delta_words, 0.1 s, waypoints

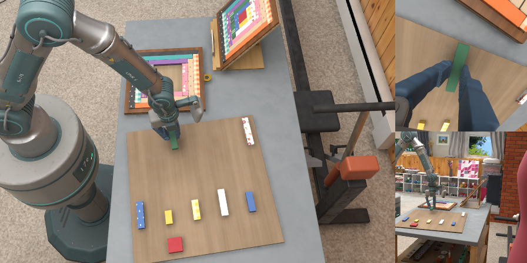R -117 1112 606, 8 100 1, 98 -8 21, 20. Base. Camera 1163, -3 88 48, 100 4 0

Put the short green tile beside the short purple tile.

R left 10 up 10 away 90 ccw 23 close 8 B500500500
